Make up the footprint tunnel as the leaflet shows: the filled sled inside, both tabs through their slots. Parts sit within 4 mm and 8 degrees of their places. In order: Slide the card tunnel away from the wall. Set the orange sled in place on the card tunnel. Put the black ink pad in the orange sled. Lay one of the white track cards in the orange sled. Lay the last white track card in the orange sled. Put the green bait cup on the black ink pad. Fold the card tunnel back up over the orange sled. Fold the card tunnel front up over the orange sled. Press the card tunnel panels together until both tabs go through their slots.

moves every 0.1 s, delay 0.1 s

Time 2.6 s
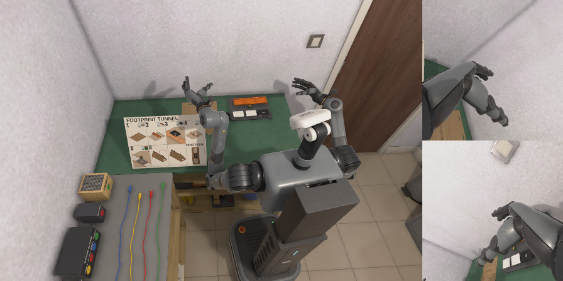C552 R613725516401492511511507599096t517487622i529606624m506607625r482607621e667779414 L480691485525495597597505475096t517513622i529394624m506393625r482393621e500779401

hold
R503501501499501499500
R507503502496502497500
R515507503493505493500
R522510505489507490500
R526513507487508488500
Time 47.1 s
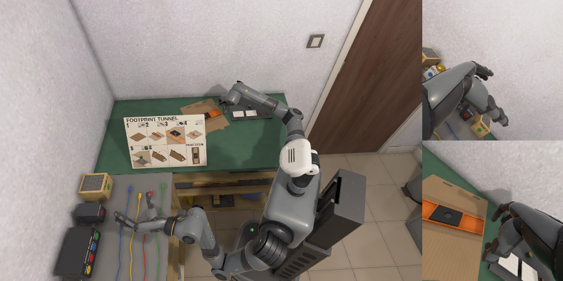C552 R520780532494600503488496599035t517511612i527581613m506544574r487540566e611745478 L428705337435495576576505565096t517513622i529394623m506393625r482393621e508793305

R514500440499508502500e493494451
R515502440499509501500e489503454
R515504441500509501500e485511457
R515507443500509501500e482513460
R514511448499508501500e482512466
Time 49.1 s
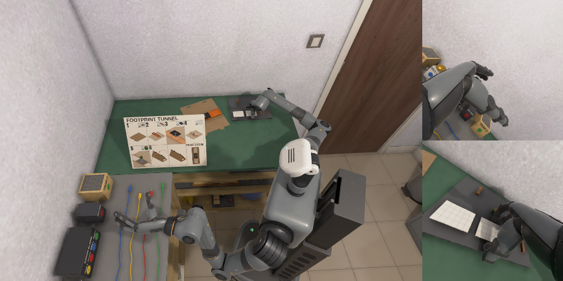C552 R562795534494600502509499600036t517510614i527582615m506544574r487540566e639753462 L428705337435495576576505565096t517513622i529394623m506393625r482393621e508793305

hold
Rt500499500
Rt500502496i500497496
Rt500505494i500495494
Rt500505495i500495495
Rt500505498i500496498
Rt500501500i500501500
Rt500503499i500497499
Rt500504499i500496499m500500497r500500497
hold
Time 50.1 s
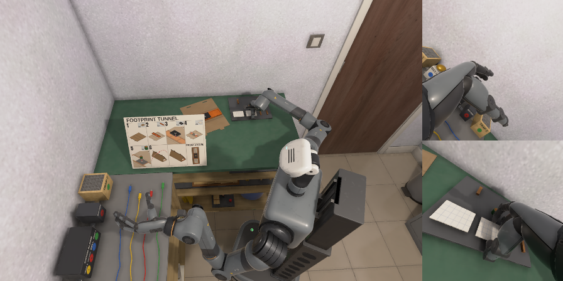C552 R562795534494600502509499600026t517517608i527576609m506544574r487540566e639753462 L428705337435495576576505565096t517513622i529394623m506393625r482393621e508793305

Ri500496499m500500497r500500497
Rt501504499i500495499m500500497r500500497
Rt501505499m500500497r500500497
R500499500t501506499i500494499m500500497r500500497
R500497500500499500500
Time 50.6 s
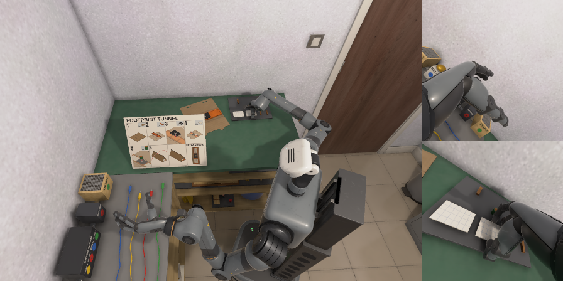C552 R562794534494600502509499600026t517518607i527576609m506544569r487540561e639753462 L428705337435495576576505565096t517513622i529394623m506393625r482393621e508793305

R500488501t501507499i500493498m500500497r500501498
R499479504500498500500
R497477519500496500500e509494514
R495480537500493500500m500500497r500501498e515493527
R494488550500491500500e518489536
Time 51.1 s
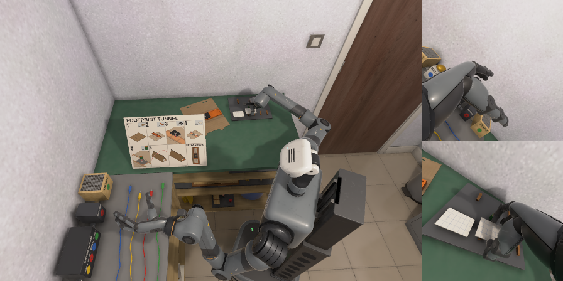C552 R556786534493600501504499600026t517518608i527575609m506544566r487541558e634749467 L428705337435495576576505565096t517513622i529394623m506393625r482393621e508793305

R493496556500490500500e517489540
R493500557501490499500e514493544
R493502557501490499500e510500546
R493505557501490500500e506507548
R493508557501490500500e501514548
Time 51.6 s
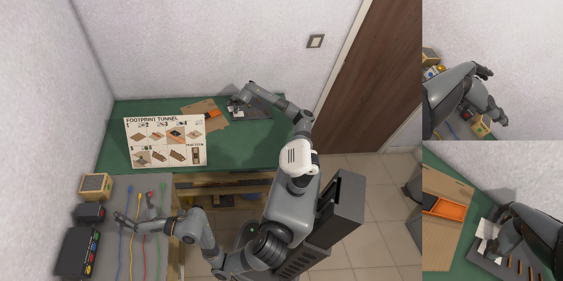C552 R525785537494600500486499599026t517518608i527575609m506544563r487542557e611747478 L428705337435495576575505565096t517513622i529394623m506393625r482393621e508793305

R493511555501491499500e497516546
R493513549501492499500e494515540
R495517532501494500500
R497519514501496500500
R499513503
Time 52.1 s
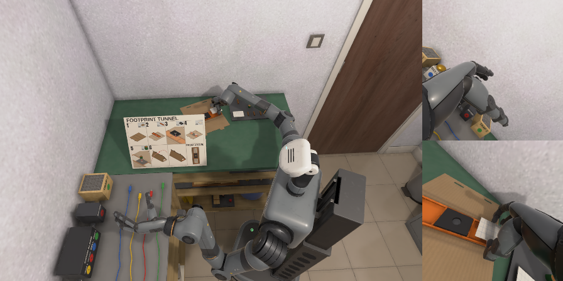C552 R501792538494600500472499596026t517518608i527575609m506544563r487542557e594754479 L427705337435496576575505565096t517513622i529394623m506393625r482393621e508793305

hold
hold
hold
R500501501
R500502500
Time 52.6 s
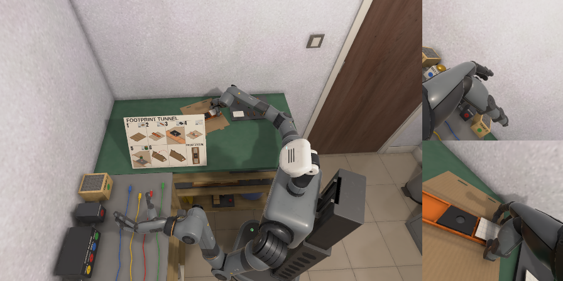C552 R501794538493600500471498596026t517518608i527575609m506544563r487542557e594754479 L427705337435495576576505565096t517513622i529394623m506393625r482393621e508793305

R500504500
R500505500
R500504500
R500503500
R500502500
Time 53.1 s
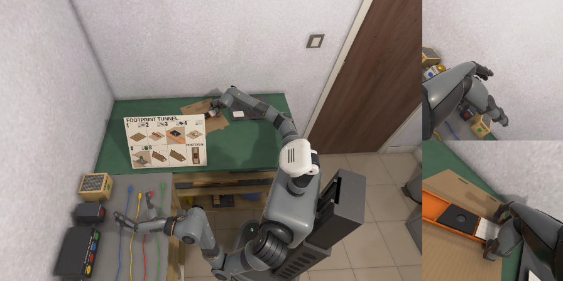C552 R501796538493600500471498596026t517518608i527575609m506544563r487542557e594755479 L427705337435495576576505565096t517513622i529394623m506393625r482393621e508793305

hold
hold
Rt500503499i500496499
Rt500499500i500499500
Ri500501500
Rt500498500i500502500
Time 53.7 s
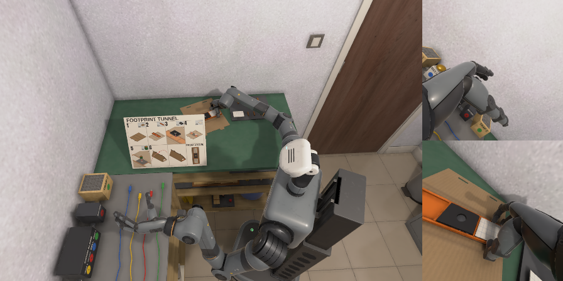C552 R501796538493600500471498596026t517517608i527575609m506544563r487542557e594755479 L428705337435495576576505565096t517513622i529394623m506393625r482393621e508793305

Rt500497501i500503501
Rt500497502i500504502
Rt500496503i500503502
Rt500496503
Rt500496503i500501501
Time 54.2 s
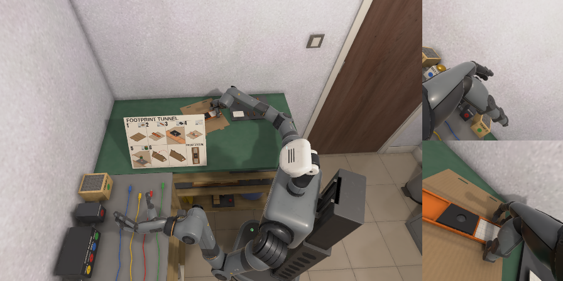C552 R501796538493600500471498596031t517515609i527580611m506544563r487542557e594755479 L428705337435495576576505565096t517513622i529394623m506393625r482393621e508793305

R500502500t500496502
R500500499
R500497500m500500502r500499502
R500489500500501500500t500501499m500500506r500499505
R500482499m500500507r500499505
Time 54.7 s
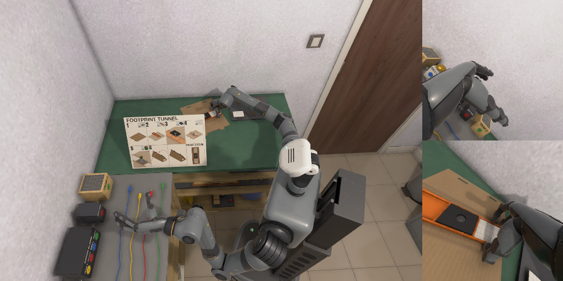C552 R501795538493600500471498596035t517511611i527581612m506544564r487542558e594754479 L428705337435495576576505565096t517513622i529394623m506393625r482393621e508793305

R500476492500503500500m500500506r500499506
R500472480500506500500m500500505r500499505
R501476466500509500500m500500504e505489474
R502485455500512501500r500500502
R502493449500513501500m500500502
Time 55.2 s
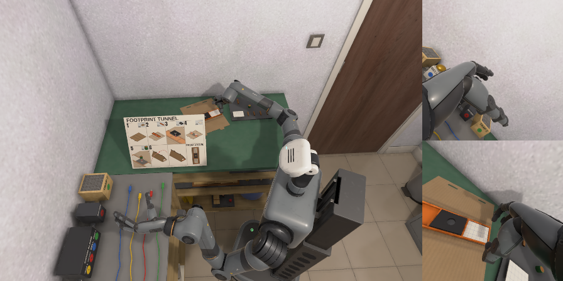C552 R511782537492600501482498598033t517512610i527581612m506544574r487540566e605748479 L427705337435495576576505565096t517513622i529394623m506393625r482393621e508793305

R502497447499513501500e499488457
R502502449499513500500e496493462
R502508455499513500500e494499466
R502513467499510501500
R501517483499505501500
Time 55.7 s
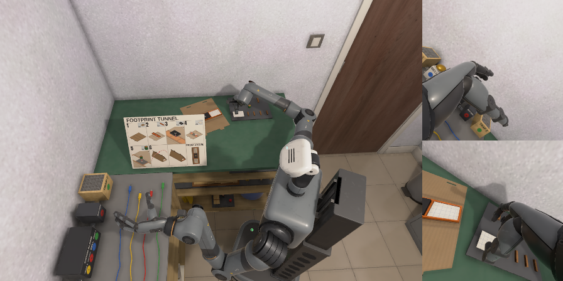C552 R538783533493600502506498600033t517512610i527581612m506544575r487540567e624745474 L428705337435495576576505565096t517513622i529394623m506393625r482393621e508793305

R501515494499502500500
hold
R500501500
hold
hold
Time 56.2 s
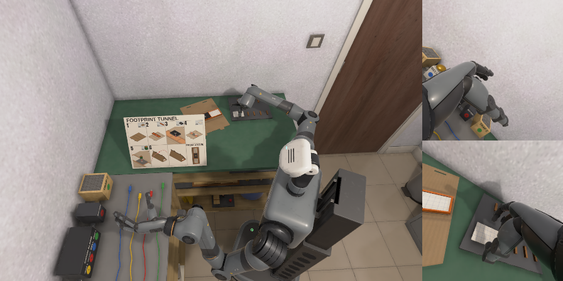C552 R540788533493600502509499600033t517512610i527581612m506544575r487540567e624746473 L428705337435495576576505565096t517513622i529394623m506393625r482393621e508793305

R500505500t500498503i500502503
R499511500
R499514500
R500513500
R500510500501500500500
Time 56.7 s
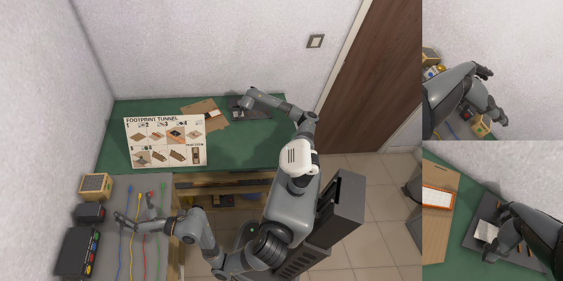C552 R540793533494600502509499600036t517510613i527583615m506544575r487540567e625747473 L428705337435495576576505565096t517513622i529394623m506393625r482393621e508793305

R500507500
hold
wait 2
Rt500503496i500497496
Rt500505494i500495494
Rt500505495i500495495
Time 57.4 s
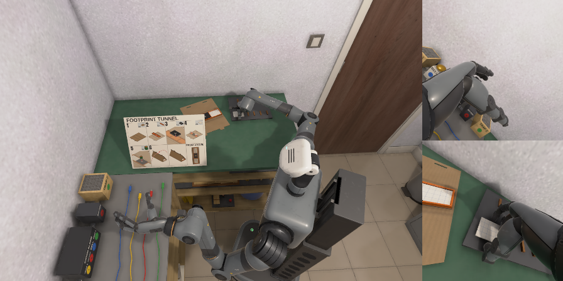C552 R540795533493600502509499600033t517512611i527580612m506544575r487540567e625748472 L428705337435495576576505565096t517513622i529394623m506393625r482393621e508793305

Rt500505498i500495498
Rt500501500i500500499
Rt500503499i500497499m500500499r500500499
Rt500504499i500496499m500500497r500500497
hold
Rt500504500m500500497r500500497
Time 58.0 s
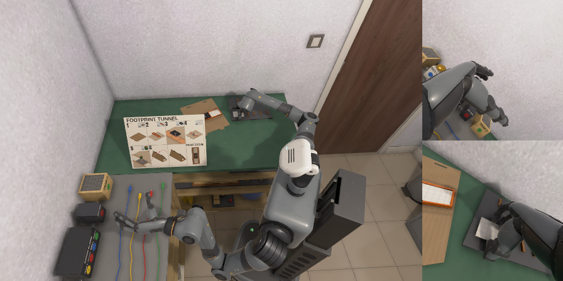C552 R540795533493600502509499600026t517517607i527576609m506544573r487540565e625748472 L428705337435495576576505565096t517513622i529394623m506393625r482393621e508793305

Rm500500497r500500497
Ri500496499m500500497
R500500500m500500497r500501498
R500497500
R500488501
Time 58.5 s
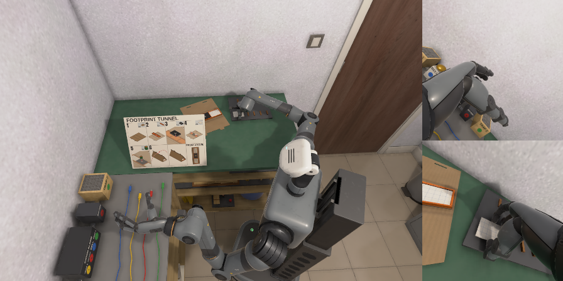C552 R540794533493600502509499600026t517518608i527576609m506544568r487541561e625748472 L428705337435495576576505565096t517513622i529394623m506393625r482393621e508793305

R499480504499499500500e502496504
R493477519499496500500
R488479535500494500500
R484487547500493500500e507499538
R483495553500492500500e504507545
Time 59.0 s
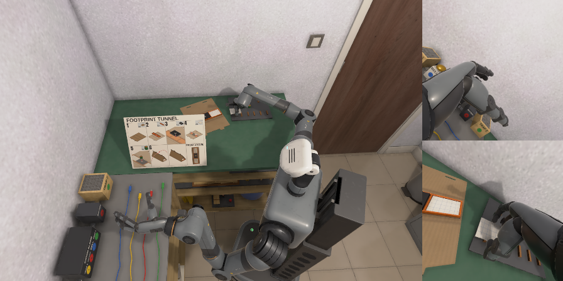C552 R529784531493600501503499600025t517518608i527576609m506544568r487541560e614745477 L428705337435495576575505565096t517513622i529394623m506393625r482393621e508793305

R482499555500492500500e500512547
R481500555501492500500e496514548
R480502555501492500500e493513548
R481504555501492500500e490510547
R481506555501492500500e486510547
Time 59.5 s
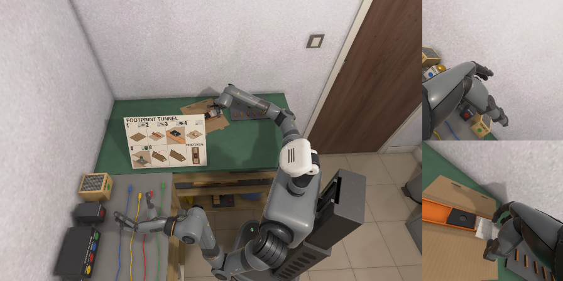C552 R497785527494600500488499599025t517518608i527576609m506544568r487541560e587751480 L428705337435495576575505565096t517513622i529394623m506393625r482393621e508793305

R481509554501492500500e485503545
R482511551501492500500e485497542
R484513545501493500500e485494537
R490517529501495500500e490496522
R496519513501497500500e495500508
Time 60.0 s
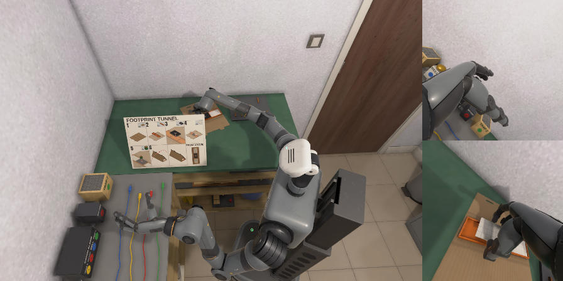C552 R469790522494600499474500596025t517518608i527576609m506544568r487541560e565750476 L427705337435495576575505565096t517513622i529394623m506393625r482393621e508793305

R499513503
hold
hold
hold
R499501499
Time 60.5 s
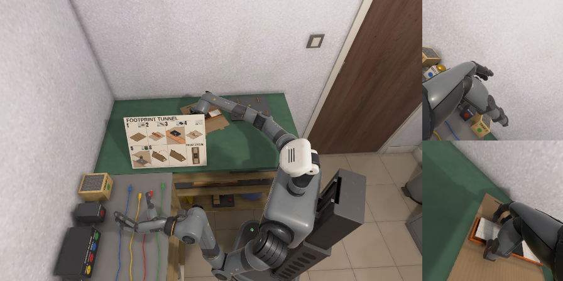C552 R467794522494600499472500596025t517518608i527576609m506544568r487541560e565751476 L428705337435495576576505565096t517513622i529394623m506393625r482393621e508793305

R499502499
R499503499500501500500
R499504500
R499504500
R500503500
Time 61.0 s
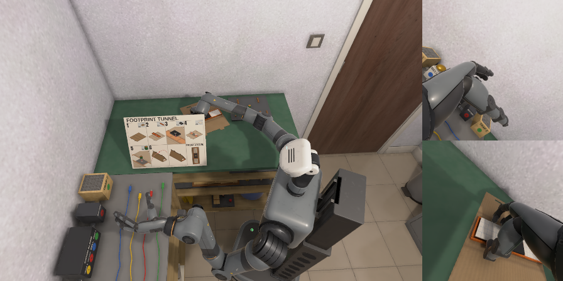C552 R467796522494600499473499596025t517518608i527575609m506544568r487541560e565751476 L428705337435495576576505565096t517513622i529394623m506393625r482393621e508793305

hold
hold
Rt501503499i500497499
Rt500501500i500499500
Rt500499500i500501500
Rt500498500i500502500
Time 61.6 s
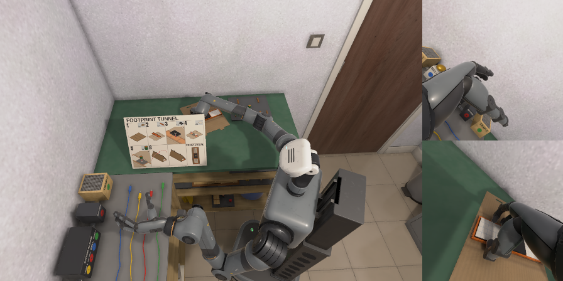C552 R467796522494600499473500596026t517518608i527576609m506544568r487541560e565751476 L428705337435495576576505565096t517513622i529394623m506393625r482393621e508793305

Rt500497500
Rt500497501i500503502
Rt500496503i500503503m500500502r500500502
hold
Rt500497502m500500502
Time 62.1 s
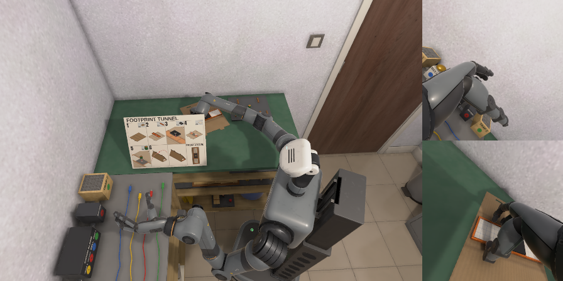C552 R467796522493600499473499596031t517514610i527580611m506544569r487541562e565751476 L428705337435495576576505565096t517513622i529394623m506393625r482393621e508793305

hold
R500501500t500497502
R500498500
R500493500t500499501m500500501r500499501
R500484499t500501499m500500503r500499503
R501478496500501500500m500500503
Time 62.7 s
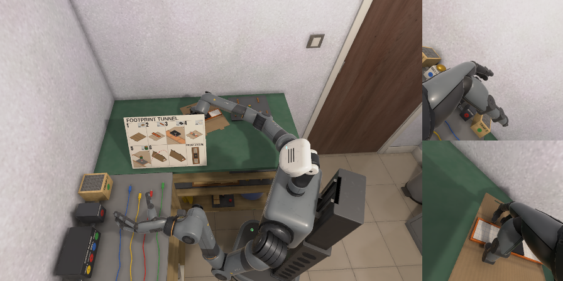C552 R468792522494600499473500596034t517512611i527580612m506544571r487540564e565750476 L427705337435495576576505565096t517513622i529394623m506393625r482393621e508793305

R507473484500503500500m500500503r500500503
R515473470500505501500
R522481458500507501500e517494465
R526490451500507501500e517494459
R527495449500507501500e515493455
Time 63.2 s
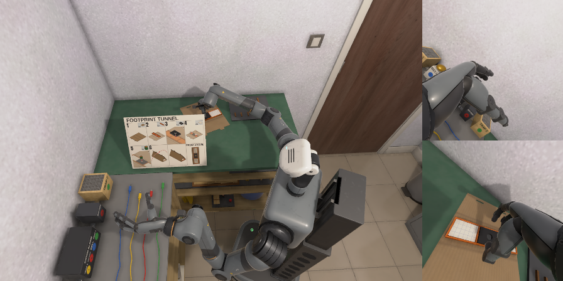C552 R486781527492600499483500598033t517512611i527580612m506544574r487540566e581745481 L428705337435495576576505565096t517513622i529394623m506393625r482393621e508793305

R527495449500507501500
R526496449500507501500
R526497449499507501500
R527498449499507501500
R527499449500507501500e500475458
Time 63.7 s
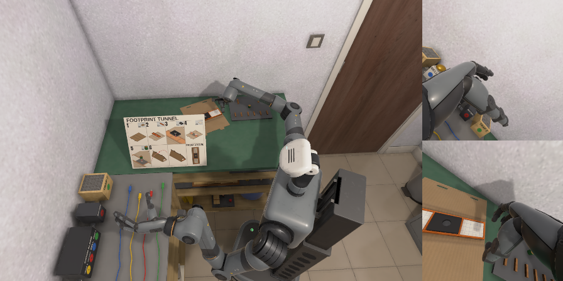C552 R517779537492600499496501600033t517512611i527580612m506544574r487540567e606735481 L428705337435495576576505565096t517513622i529394623m506393625r482393621e508793305

R526501450500507501500e497479462
R525502450499507501500e495488465
R526504449499507501500e494501466
R527506449500508501500
R526509452500507500500
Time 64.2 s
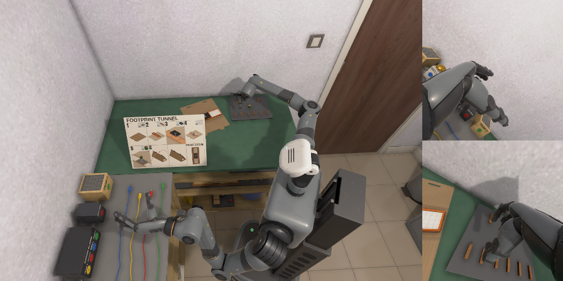C552 R546781545490600498510503600033t517512611i527580612m506544574r487540567e625732474 L428705337435495576576505565096t517513622i529394623m506393625r482393621e508793305

R522511459499506500500
R514515474499505500500
R506517490
R501512498500501500500
R500504500500501500500
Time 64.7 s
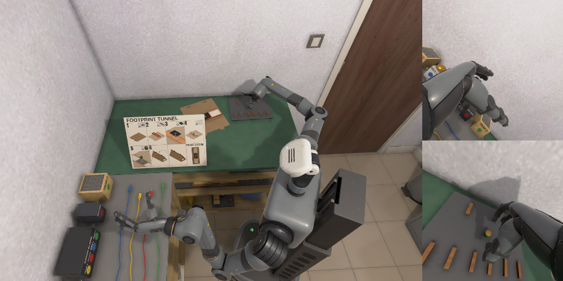C552 R560788550490600499517503599033t517512611i527580612m506544574r487540567e631736471 L427705337435495576576505565096t517513622i529394623m506393625r482393621e508793305

hold
hold
hold
R502505499t500503497i500497497
R503510499499500499500t500508497i499492497
R502510499t500502500i500498500
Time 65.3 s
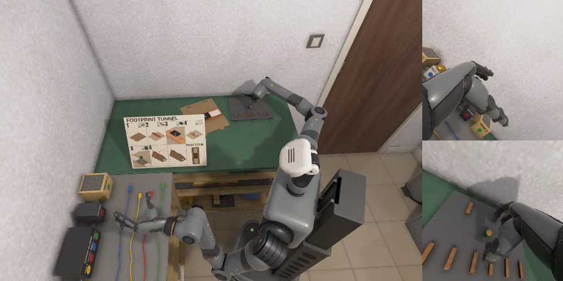C552 R560789550491600499517503598030t517514609i527578610m506544574r487540567e631737471 L428705337435495576576505565096t517513622i529394623m506393625r482393621e508793305

R501507500t501509498i500492497m500500498r500500498
R500506499t500503499i499496499m500500501r500500501
R500505500i500496500m500500501r500500501
R500505500i500499501r500500501
R500505500t500508498i499491497m500500498r500500498
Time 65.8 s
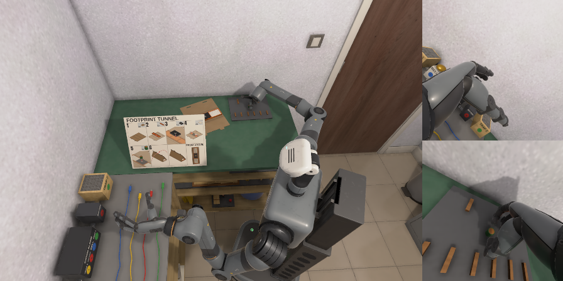C552 R560793550492600499517502599020t517521607i526570609m506544575r487540567e631737471 L428705337435495576576505565096t517513622i529394623m506393625r482393621e508793305

R500504500t500501500i500499500m500500501r500499500
R500503500t500500501i500502501m500500501r500500501
Rm500500501r500500501
Rt500499500
Ri500501500
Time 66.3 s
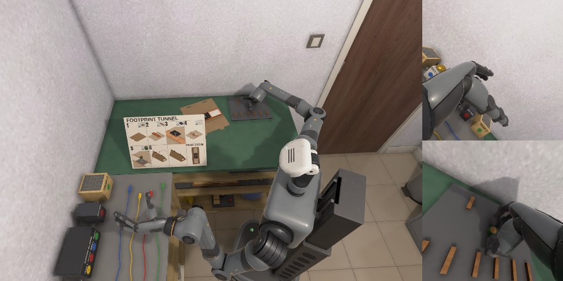C552 R560795550492600499517502599018t517523607i526570609m506544575r487540567e631738471 L428705337435495576576505565096t517513622i529394623m506393625r482393621e508793305

hold
Rt500503500i500497500
Rt500508500i499491500
Rt500504500i500499499
Rt501502499i500498498m500500498r500500499
Rt500500501i499496500m500500499r500500499
Rt500501500i500496501m500500501r500501500
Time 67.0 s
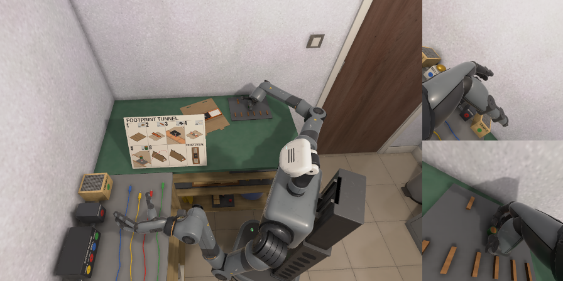C552 R560795550492600499517502599010t518528607i526565608m506544574r487540566e631738471 L428705337435495576576505565096t517513622i529394623m506393625r482393621e508793305

Rt500503500i500496501m500500501r500500501
Rt500504500i500497500
hold
Rt500500499r500500499
Rt501502498i500496498m500500498r500500498
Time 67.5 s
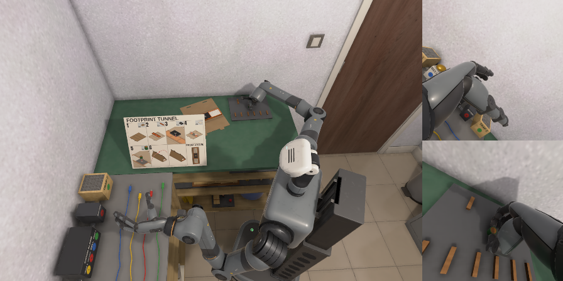C552 R560795550492600499517502599005t517530608i525561609m506544575r487540567e631738471 L428705337435495576576505565096t517513622i529394623m506393625r482393621e508793305

Rt501504498i500494497m500500497r500500497
Rt501505498m500500497r500500497
Rt501506498i500494497m500500497r500500497
Rm500500497r500500497
Rm500500497r500500497
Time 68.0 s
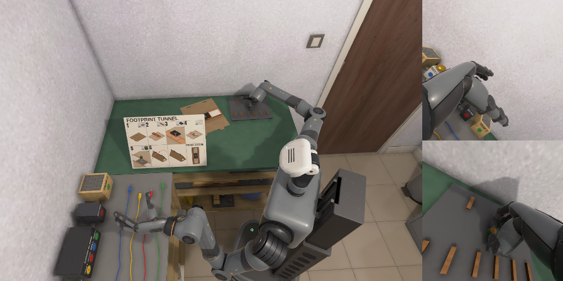C552 R560795550492600499517502599005t517530607i525559608m506544571r487540563e631738471 L428705337435495576576505565096t517513622i529394623m506393625r482393621e508793305

Rm500500497r500500497
R500498500
R500495500m500500497r500501497
R499487500501499500500
R497479503502498501500m500500497
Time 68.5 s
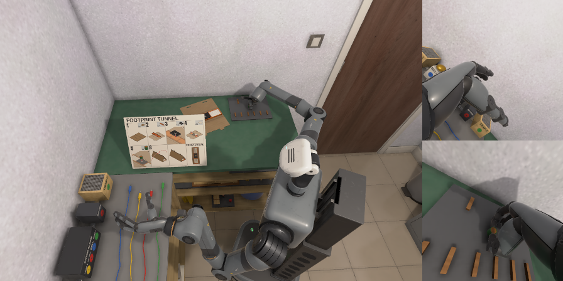C552 R560793551491600499517502599005t517530607i525559609m506544566r487541558e631737471 L428705337435495576576505565096t517513622i529394623m506393625r482393621e508793305

R491476517504496501500m500501498r500501499
R483478534506494501500e504498511
R477486546507493502500e506501519
R475493551507492502500
R474497552508491502500
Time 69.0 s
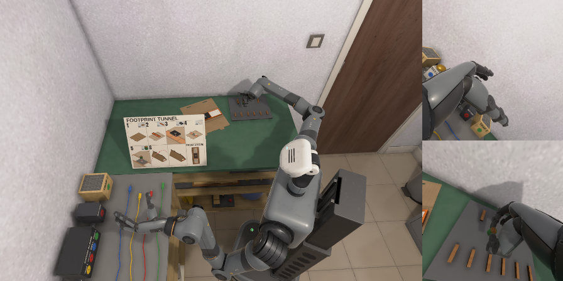C552 R543783546482598497507504600005t517530607i525559609m506545564r487542557e624736474 L428705337435495576575505565096t517513622i529394623m506393625r482393621e508793305

R474498551508492502500e505509525
R474499551508492502500
R474502552509492502500
R475504552509492503500
R475506552509492503500
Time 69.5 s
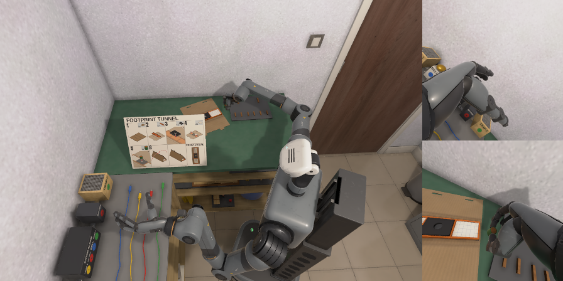C552 R511783537468594493491504599005t517530607i525559609m506545564r487542557e609743479 L428705337435495576575505565096t517513622i529394623m506393625r482393621e508793305

R476508549508492502500e495527531
R478511544507492501500
R485516529506494501500
R494519513504497501500
R499513503
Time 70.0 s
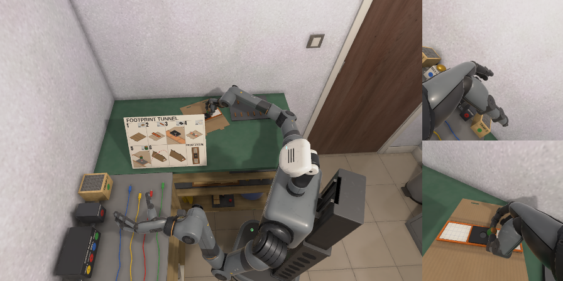C552 R488789530458590487477504597005t517530607i525559609m506545564r487542557e597753479 L427705337435496576575505565096t517513622i529394623m506393625r482393621e508793305

hold
R500501499
hold
R500500500
R500501504
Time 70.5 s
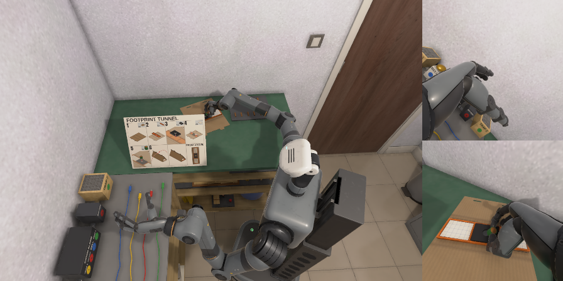C552 R487791530457589487477503597005t517530607i525559609m506545564r487542557e597754479 L427705337435495576576505565096t517513622i529394623m506393625r482393621e508793305

R499503507
R499504508501500500500
R499504506
R500504502
R501504500
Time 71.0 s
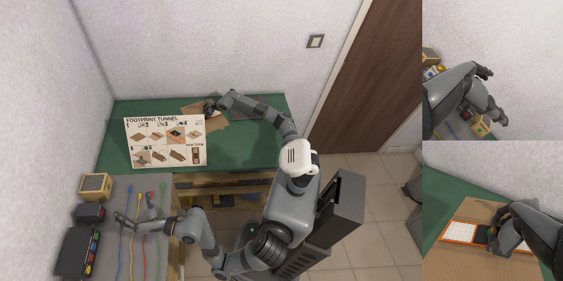C552 R484793530456589487476503597005t517530607i525559609m506545564r487542557e594755479 L427705337435495576576505565096t517513622i529394623m506393625r482393621e508793305

R500503499499500499500
R499502500497500498500
R499501501492500496500
R499501502486500494500
R499500503483500493500
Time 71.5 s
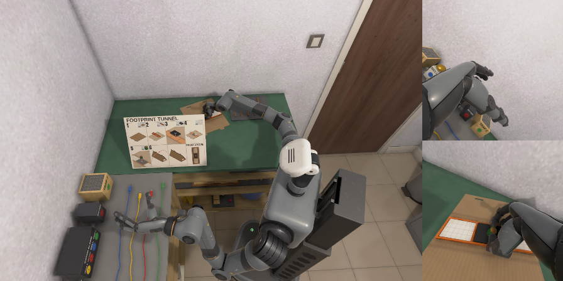C552 R484794531465593489477503597005t517530607i525559609m506545564r487542557e590753479 L428705337435495576576505565096t517513622i529394623m506393625r482393621e508793305

R499501502483500492500
R499500502486500493500
R499499502489500495500
R500499501494500497500
hold
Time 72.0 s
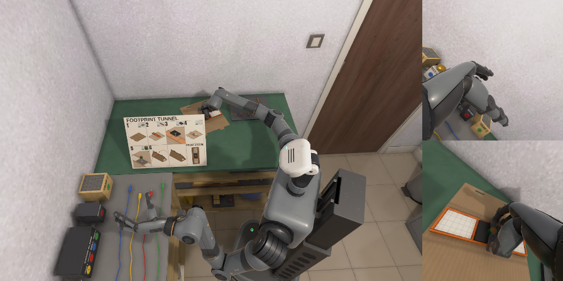C552 R484795530491600495477503597005t517530607i525559609m506545564r487542557e579750480 L428705337435495576575505565096t517513622i529394623m506393625r482393621e508793305

hold
hold
Rt501503499i500497499
Rt501500500i500499500
Rt500499500i500501500
Rt500498500i500502500
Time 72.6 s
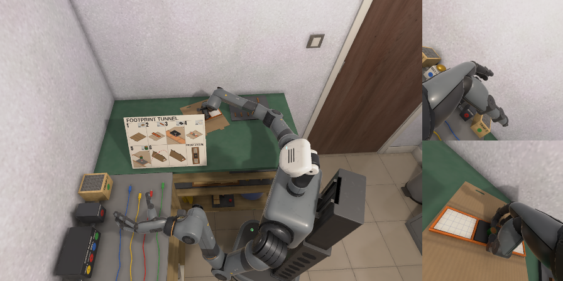C552 R484795531492600496477503597006t517530607i525560609m506545564r487542557e579750480 L427705337435495576576505565096t517513622i529394623m506393625r482393621e508793305

Rt500498500i500502499
Rt500497500i500503499
Rt500494500i501507500m500499504r500499504
Rt500496500m500500506r500498506
Rm500500506r500498506
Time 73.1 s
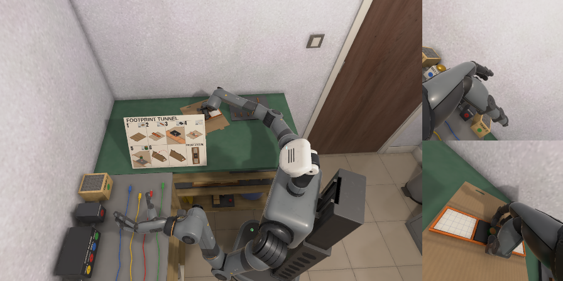C552 R484795531492600496477503597014t517524607i526566609m506544566r487541559e579750480 L428705337435495576576505565096t517513622i529394623m506393625r482393621e508793305

Ri500502500m500500506r500499505
Rm500499505r500500504
hold
R500497500
R500494500m500500501
